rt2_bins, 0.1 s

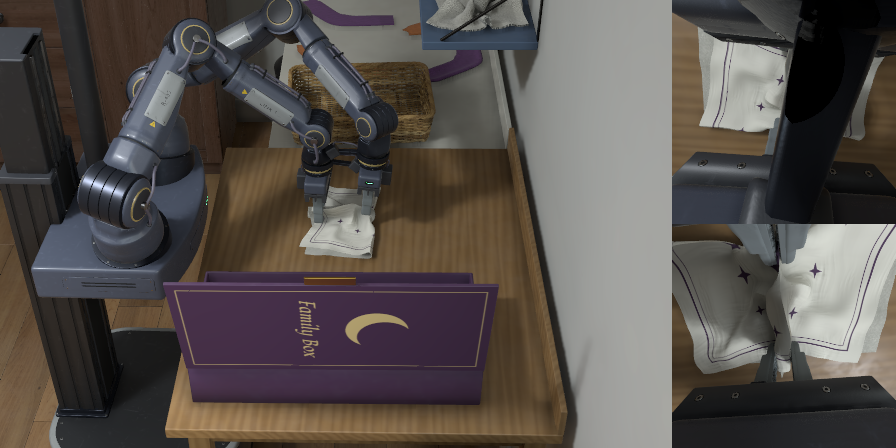R 432 46 14, 0 0 -100, -6 -100 0, 17. L 537 36 42, -9 0 -100, 5 100 -1, 3. Base. Camera 594 -1745 1382, -6 79 -61, 100 5 -2

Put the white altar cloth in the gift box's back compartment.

0 128 128 128 128 128 128 235 128 128 128 128 128 128 248 128 128 128
